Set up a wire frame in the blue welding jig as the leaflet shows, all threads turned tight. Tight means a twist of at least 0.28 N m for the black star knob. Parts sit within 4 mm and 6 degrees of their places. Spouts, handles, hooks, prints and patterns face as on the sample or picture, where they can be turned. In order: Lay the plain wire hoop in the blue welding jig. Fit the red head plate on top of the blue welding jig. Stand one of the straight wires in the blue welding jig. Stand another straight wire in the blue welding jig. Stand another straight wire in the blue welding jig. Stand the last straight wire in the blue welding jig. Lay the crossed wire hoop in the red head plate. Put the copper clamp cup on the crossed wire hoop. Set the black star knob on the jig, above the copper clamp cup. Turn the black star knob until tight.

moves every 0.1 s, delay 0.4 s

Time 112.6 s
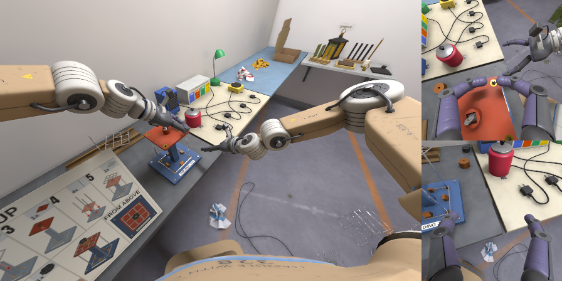C546 R510620360455561565582500557126t500428646i500571647e590545315 L478585352553571547564502423014t500516630i500485630e405520277

L446499491500486500500
L446499491500486500500
L446500491499486500500
L446499491499485500500
L446499491499485500500e482501477
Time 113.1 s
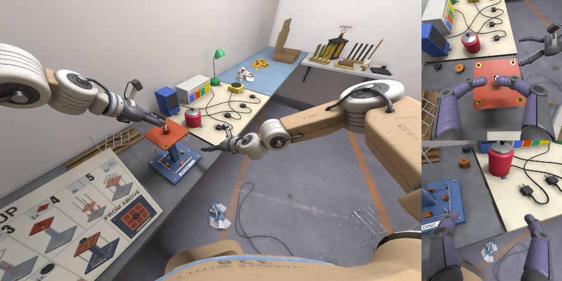C546 R510620360455561565582500557126t500428646i500571647e591545315 L455578349542571556579502438014t500516630i500485630e391515267

L447499492499486500500e485501479
L447499492500486500500e485504479
L449501492500486500500e487505481
L450505492499486500500
L460510493499489500500
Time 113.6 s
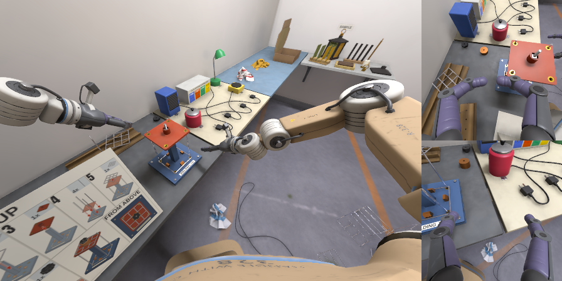C546 R510620360455561565582500557126t500428646i500571647e591545315 L426578345527571565592501461014t500516630i500485630e378516254

L471513495500492500500
L483514497500495501500
L494511498500497501500
L500505499
L501500499
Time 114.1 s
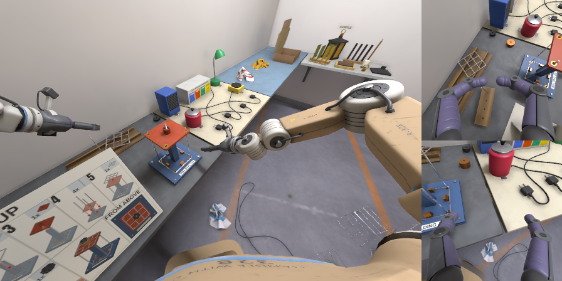C546 R510620360455561565582500557126t500428646i500571647e591545315 L397582342511572569599499485014t500516630i500485630e370521242

hold
hold
hold
hold
L503498499
L503498500
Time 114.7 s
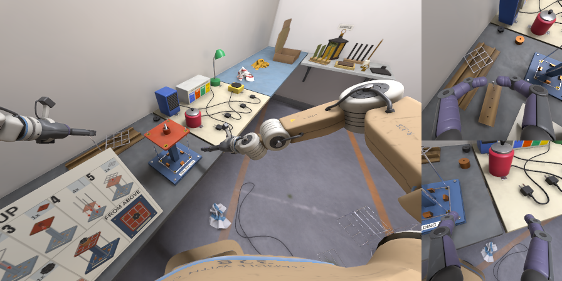C546 R510620360455561565582500557126t500428646i500571647e591545315 L394586341508572569599500489014t500516630i500485630e369523242

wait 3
L501501499
L501505499
L501509499
L501511499
L501510499
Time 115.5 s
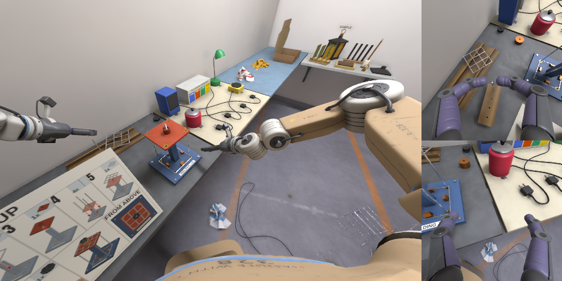C546 R510620360455561565582500557126t500428646i500571647e591545315 L394587342508572569599500489014t500516630i500485630e369523243

L501507499
hold
hold
hold
Lt500495500i500505500
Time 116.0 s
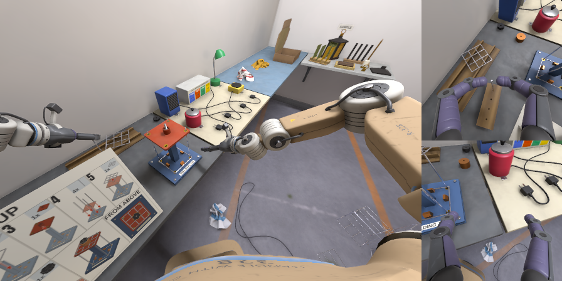C546 R510620360455561565582500557126t500428646i500571647e591545315 L394592342508572569599500489014t500516630i500485630e369525244

hold
Lt500495500
Lt500496500i500505500
Li500505500
Lt500497500i500505500
Lt500501499i500501499
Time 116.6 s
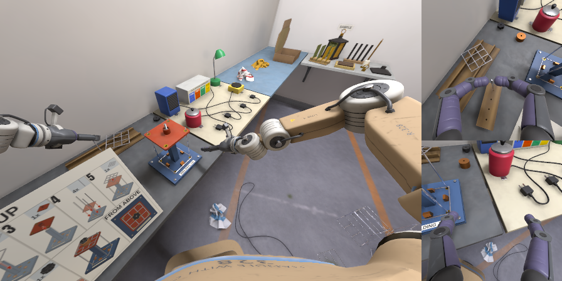C546 R510620360455561565582500557126t500428646i500571647e591545315 L394592342508572569599500489006t500511630i500488630e369525244

Lt500499498i500503497
Lt500497497i500506496
Lt500495497i500507496
hold
hold
L501494499
